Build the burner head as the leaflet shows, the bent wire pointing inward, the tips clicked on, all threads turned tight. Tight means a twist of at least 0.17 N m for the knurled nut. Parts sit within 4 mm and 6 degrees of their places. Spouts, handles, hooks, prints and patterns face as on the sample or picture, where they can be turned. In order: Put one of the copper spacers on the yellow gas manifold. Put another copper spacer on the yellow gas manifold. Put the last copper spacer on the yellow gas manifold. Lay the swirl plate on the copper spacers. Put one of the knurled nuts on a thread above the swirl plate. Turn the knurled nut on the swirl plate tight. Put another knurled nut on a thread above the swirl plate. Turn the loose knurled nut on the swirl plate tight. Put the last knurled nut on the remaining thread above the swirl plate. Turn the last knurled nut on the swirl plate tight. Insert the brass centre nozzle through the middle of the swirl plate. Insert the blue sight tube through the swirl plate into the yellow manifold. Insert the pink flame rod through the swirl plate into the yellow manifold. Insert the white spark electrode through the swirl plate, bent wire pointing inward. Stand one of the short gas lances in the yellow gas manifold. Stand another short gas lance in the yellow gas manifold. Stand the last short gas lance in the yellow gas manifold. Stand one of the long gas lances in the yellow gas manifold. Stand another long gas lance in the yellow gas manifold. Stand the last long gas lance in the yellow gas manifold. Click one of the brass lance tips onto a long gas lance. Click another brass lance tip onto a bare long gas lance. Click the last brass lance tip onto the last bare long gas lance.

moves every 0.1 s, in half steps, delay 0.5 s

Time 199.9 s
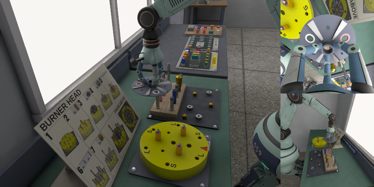C531 R515601434500600500486500599031t500477646i521512646m480512646e590499406

R530524415499552499500
R526534423500550500500
R522548438499546501500
R515550458497540500500
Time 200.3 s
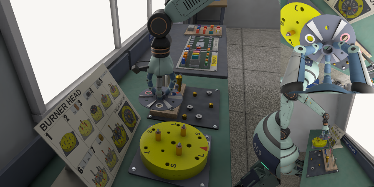C531 R523603409500600501532500595031t500477646i521512646m480513646e597495398

R508540479499528499500
R502524493500516500500
hold
hold
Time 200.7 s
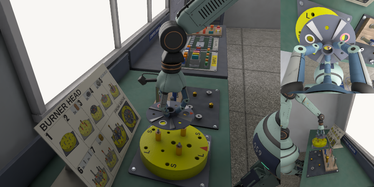C531 R528609394500600501561499579031t500477646i521512646m480513646e598494394

hold
R500498500
hold
R500502500499506499500
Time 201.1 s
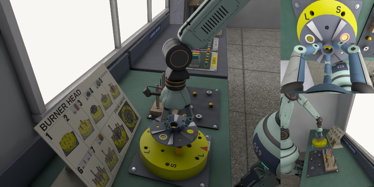C531 R529617390500600501575499567031t500477646i521512646m480513646e595496393

R500506500497510497500i469485480m531481478
R500510500
R500512500
R501512499
R500512500
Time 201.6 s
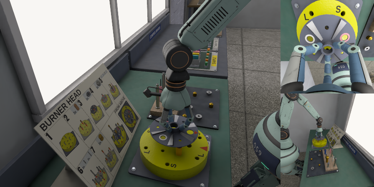C531 R529617390500600500575500566031t500477646i521512646m480513646e594496393

R500510500
R500510500
hold
R500500500
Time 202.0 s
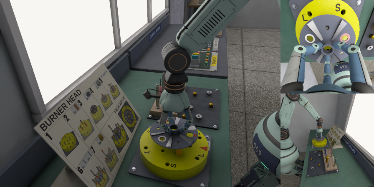C531 R529620390501600499577499563031t500477646i521513646m480513646e592497393

hold
hold
R500502500t500513494i483491492m518490491
Rt500501500i499500500m501500500
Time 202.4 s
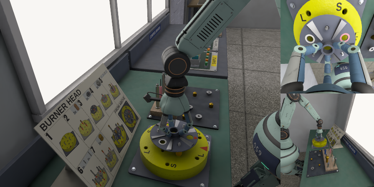C531 R529623390501600499577499563031t500477646i521513646m480513646e591498393

Rt500498500i502501500m498501500
Rt500496500i503502500m497502500
Rt500493500i505503500m494503500
Rt500492500i506504500m493503500
Ri504502500
Rm497500500
R500490500500496500500
R501474501500486500500
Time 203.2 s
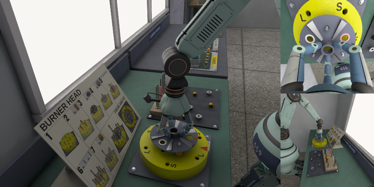C531 R529623390501600499577499563042t500471646i526515646m475516646e591498393

R509460513499466501500t500500501i500500501
R522450532499440501500
R534452548500422500500
R542466559500416500500
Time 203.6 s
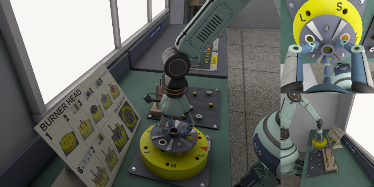C531 R529622390501600499577499564050t500467646i528517646m471517646e591498393

R547478568500414500500
R550486571501414499500
R549494569503414500500
R550498571501412501500
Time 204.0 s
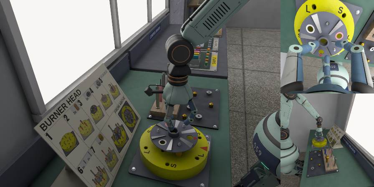C531 R534613396501600499545501589050t500467647i529517647m471516646e600493395

R549504569500412500500
R549514569501414499500
R546526567503414500500
R542538562503414500500
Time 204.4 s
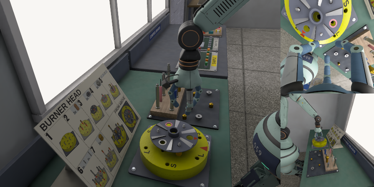C531 R544609411500600499482501598050t500467647i529517647m471516646e610490397

R538552555501412499500
R528566542501412499500
R522576532503412500500
R512578522503416500500
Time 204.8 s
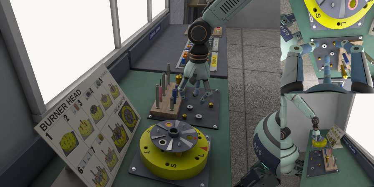C531 R555612426500600499427500568050t500467647i528517647m471516646e613489399

R508570512503428500500
R504550504500446500500
R501530501500468500500
hold
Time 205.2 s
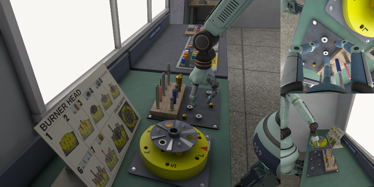C531 R562626436500600499400500509050t500467647i528517647m471516646e605492406

hold
R501498499500500500500
R500500500
hold
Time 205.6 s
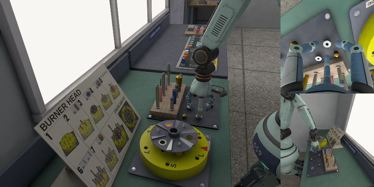C531 R563637437500600500405500468050t500467647i528517647m471516646e595497412

R500508500t500503499i496497498m503499499
R500520500t500512496i485491494m514492495
R500528500t500505499i494497498m505498499
R500528500t500512496i485491494m515492494
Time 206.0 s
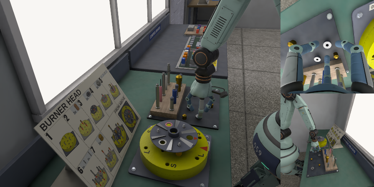C531 R563638437500600500406500467050t500467647i528517647m471516646e595497412

R500520500t500495502i507504503m495503503
R500510500t500495502i507504503
Rt500492503i511507505m491505504
Rt500497501i505503502
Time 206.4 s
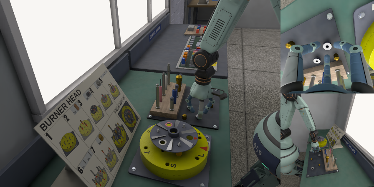C531 R563641437500600500405500467032t500475644i519511643m479512644e592499414

Rm498501500
Rt500505500i495497500m504498500
hold
Rt500505500
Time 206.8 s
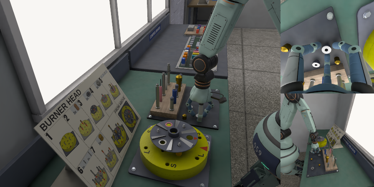C531 R563644437500600500405500467041t500471646i524514646m476514646e590501415

Rt500505500i495497500m504497500
Rt500505500i495497500m504497500
Rt500505500i495497500m504498500
Rt500505500i495497500m504498500
Rt500505500i495497500m504498500
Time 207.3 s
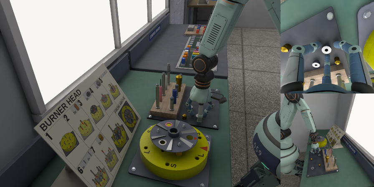C531 R563644437500600500405500467036t500474647i522513647m477513647e590501415

Rt500502499i497498498m503498499
Rt500505497i492495495m508495496
Rt500509495i487492492m513492493
Rt500511494i486492492m514492492
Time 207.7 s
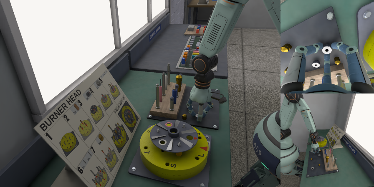C531 R563644437500600500405500467026t500480647i517510647m481511647e590501415

R500492500500494500500t500511495i487493493
R500476500500488500500m513493493
R499456496500472500500t500510496
R497434494500450500500
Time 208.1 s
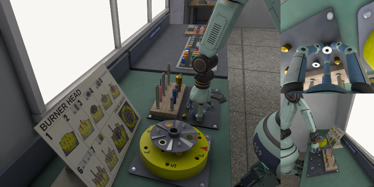C531 R563644437500600500405500467023t500481647i516509647m482510647e590501415

R495420489500432500500
R491414478500424500500
R483414467501420499500
R477422455501420499500
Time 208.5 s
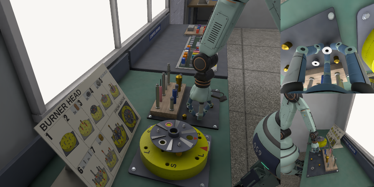C531 R563640437500600500408500461022t500481646i516509646m483510646e594498413

R472434444500420500500
R467446435499422499500
R464460427499422499500
R460474422499422499500
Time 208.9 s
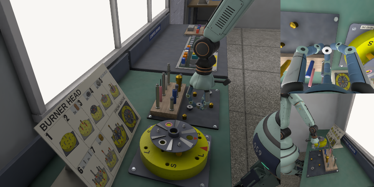C531 R561623434500600500440500420022t500481646i516509646m483510646e609491402

R459484418497420500500
R457494417499420501500
R457500417499422501500
R457504414499422499500
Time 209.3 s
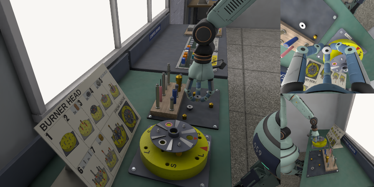C531 R555609421500600501496501400022t500481646i516509646m483510646e617488396

R457510417499422499500
R457518417499420501500
R463528425499424501500
R468540437497430500500
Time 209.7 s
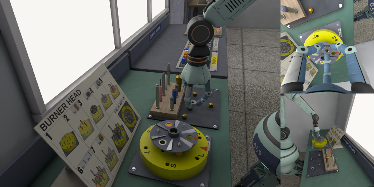C531 R545606403500600501554501416022t500481646i516509646m483510646e613489395

R476546454497442500500m513491494
R487540477499458501500
R495526494499478501500
R500512500499492501500
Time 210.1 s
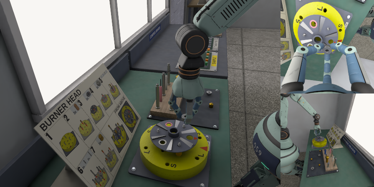C531 R536609385500600501592500461022t500481646i516509646m483510646e604492392

hold
hold
R503504500
R503508500
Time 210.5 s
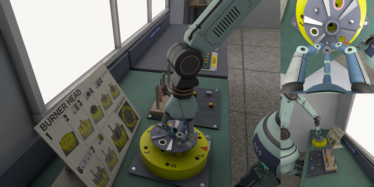C531 R532617376500600501600500498022t500481646i515509646m482510646e596496389

R501512501
R501512501
R500512500
R500512500500508500500
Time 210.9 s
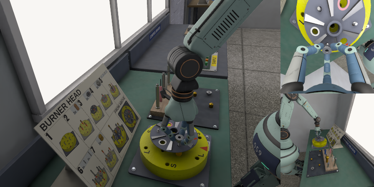C531 R532618376500600500600500500022t500481646i515509646m482509647e596496389

R500508500500548500500i488494494m514492492
R500502500500594500500
R500500500500614500500
R500500500500618500500
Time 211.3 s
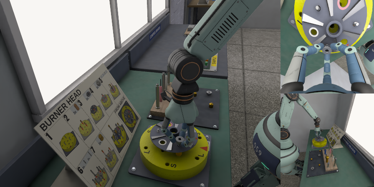C531 R533621377500600500600500500022t500481646i515509646m482509647e594496389

R500500500500616500500
R500500500499616501500
R500500500499618501500
R499500501500616500500
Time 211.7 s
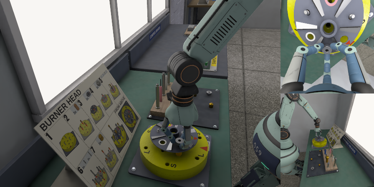C531 R533622377500600500589500454022t500481646i516509646m483510646e593497389

R499500501499618499500
R499500501497618500500
R499500501500620500500
R499500501500616500500
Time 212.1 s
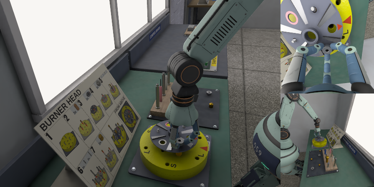C531 R533622376499600500522500402022t500481646i516509646m483510646e594497389

R499500501500618500500
R499500501500618500500
R499500501499616501500i485494494m512491494
R500500503499618501500
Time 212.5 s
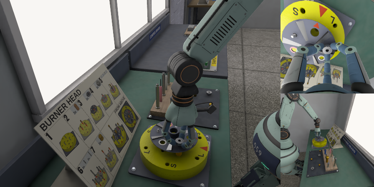C531 R533622376500600500438500421022t500482646i516509646m483510646e593497389

R500500503500616500500
R500500503500618500500
R500500503500618500500
R501500501500618500500
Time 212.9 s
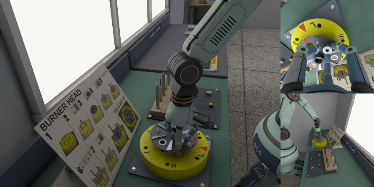C531 R532622376500600500400500499022t500482646i517509646m484510646e593497389

R501502501500618500500
R501502501500618500500
R501500501500620500500
R501500501500618500500
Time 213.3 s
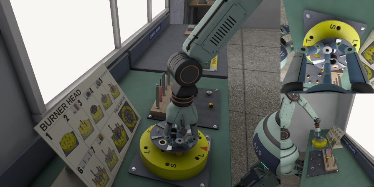C531 R532622376500600500435500576022t500481646i517509647m484510646e593497389

R501500501500618500500
R501500501500612500500
R501500501500568500500
hold
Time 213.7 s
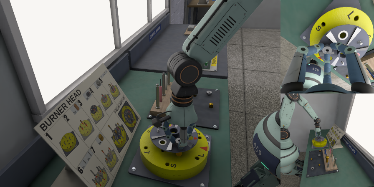C531 R532622376500600500518500598022t500481646i516509647m483510646e593497389

hold
R501500499500500500500
hold
hold
